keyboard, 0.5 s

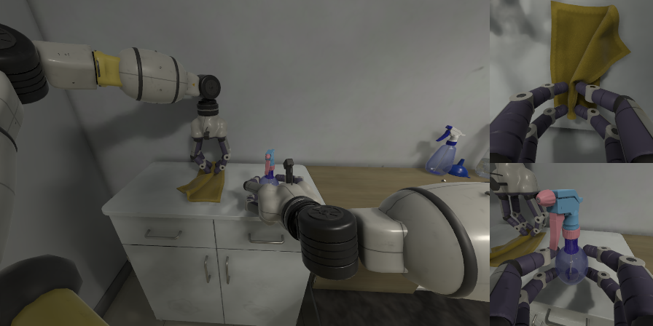R 82 355 510, -14 35 92, 99 0 15, 50, tips 29 -38 234, 29 38 233, -29 44 234, -29 -44 234. L -146 386 721, 0 100 0, -100 0 -5, 15, tips 30 21 233, 29 -19 233, -29 -20 233, -29 20 233. Camera 430, 0 45 89, 100 0 0

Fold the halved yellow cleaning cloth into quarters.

R> x15 L> a41 r35 s44 e19 z14 thumb 0 5 1 index 0 -8 1 middle 0 -8 2 ring 0 8 2
